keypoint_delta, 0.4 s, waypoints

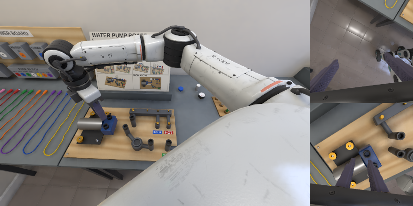R -234 392 275, 0 100 0, 76 0 -65, 34. L -502 240 -102, 0 100 0, 83 0 56, 128. Base. Head -34 49. Camera 510, 0 76 65, 100 0 0

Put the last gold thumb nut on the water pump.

R500500499 L500500499501500501501500501 B500500435
